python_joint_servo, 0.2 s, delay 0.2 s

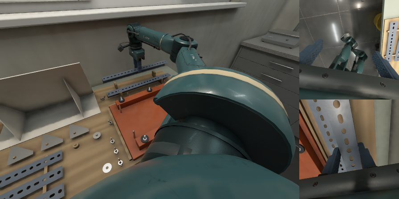R joints 87 69 -82 54 -95 94 -75, 465 -608 129, -1 -1 -100, 87 -50 0, 40. L joints 166 86 -130 125 -64 116 -98, 279 365 289, 1 0 -100, 62 -78 1, 110. Torso joints 418. Base. Head -60 43. Camera 71 -72 481, 37 -63 -68, -87 -50 0
right.servo_j([1.524, 1.196, -1.435, 0.944, -1.652, 1.641, -1.309])
right.gripper.move(0.040)
left.servo_j([2.896, 1.493, -2.267, 2.182, -1.117, 2.017, -1.711])
left.gripper.move(0.110)
torso.move(0.418)
base.move(0.000, 0.000, 0.000)
head.move(-1.047, 0.750)

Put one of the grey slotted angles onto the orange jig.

right.servo_j([1.511, 1.532, -1.390, 1.499, -1.587, 1.698, -1.088])
right.gripper.move(0.030)
left.servo_j([2.897, 1.497, -2.267, 2.183, -1.119, 2.018, -1.711])
head.move(-1.044, 0.750)
